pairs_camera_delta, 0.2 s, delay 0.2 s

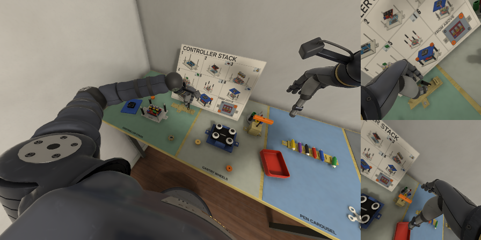R 356 -62 380, 0 60 80, 45 -71 53, 96, tips 15 -12 123, 21 106 124, 4 106 125, -13 107 122, -28 104 102. L 48 -95 674, 0 59 80, -59 65 -48, 11, tips 15 -28 125, 15 -65 126, 6 -44 74, -10 -40 66, -22 -39 59. Head 27 53. Camera 1361, 0 -60 -80

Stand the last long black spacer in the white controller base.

R: position x=+0 y=+0 z=+0 | L: position x=+0 y=+1 z=+2 grip=-1 thumb thumb_x=+0 thumb_y=-3 thumb_z=+0 index index_x=+0 index_y=+4 index_z=+0 middle middle_x=+0 middle_y=+0 middle_z=+0 ring ring_x=+0 ring_y=+0 ring_z=+0 little little_x=+0 little_y=+0 little_z=-1
